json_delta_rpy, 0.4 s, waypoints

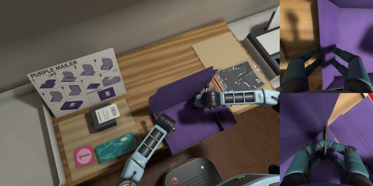R 513 -110 23, 23 -15 -96, -59 -80 -1, 0, tips 19 -6 128, 19 6 127, -19 4 130, -19 -8 130. L 442 145 36, 0 -9 -100, 0 -100 9, 24, tips 19 19 129, 19 -21 130, -19 -21 130, -19 19 128. Base. Camera 320 331 1030, 35 -14 -93, -39 -92 0

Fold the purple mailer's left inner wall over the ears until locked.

{"right": {"position": {"x": -0.5, "y": -0.9, "z": -13.9}, "rotation": {"roll": 0.6, "pitch": 2.5, "yaw": 0.6}, "thumb": {"thumb_x": -0.3, "thumb_y": 25.4, "thumb_z": -16.5}, "index": {"index_x": 0.0, "index_y": -37.4, "index_z": -29.9}, "middle": {"middle_x": 0.0, "middle_y": -38.2, "middle_z": -34.4}, "ring": {"ring_x": 0.0, "ring_y": 39.8, "ring_z": -33.9}}, "left": {"position": {"x": 1.7, "y": 1.6, "z": -10.4}, "rotation": {"roll": 2.9, "pitch": -0.2, "yaw": 0.0}, "grip": 0.20, "thumb": {"thumb_x": 0.0, "thumb_y": 0.0, "thumb_z": 1.0}, "index": {"index_x": 0.0, "index_y": 5.1, "index_z": -1.1}, "middle": {"middle_x": 0.0, "middle_y": 5.1, "middle_z": -0.9}, "ring": {"ring_x": 0.0, "ring_y": -1.9, "ring_z": 1.0}}}
